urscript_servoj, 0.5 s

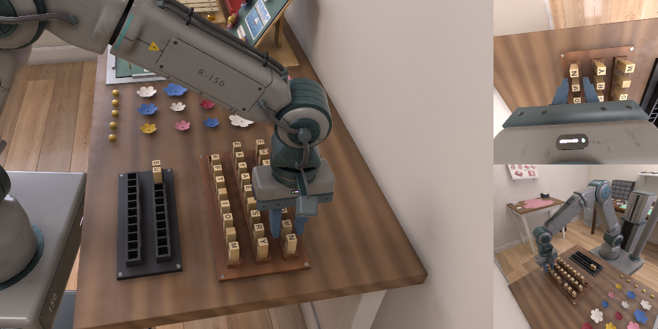R joints 9 24 8 97 -4 58 -100, 570 -21 45, 1 0 -100, -98 -19 -1, 28. Torso joints 316. Camera 495 -490 611, 1 73 -68, 100 1 3
servoj([0.1510, 0.4243, 0.1425, 1.6962, -0.0668, 1.0177, -1.7454])
rq_move(190)
set_torso([0.316])

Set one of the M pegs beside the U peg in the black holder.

servoj([0.1514, 0.4245, 0.1424, 1.6975, -0.0671, 1.0160, -1.7455])
rq_move(255)
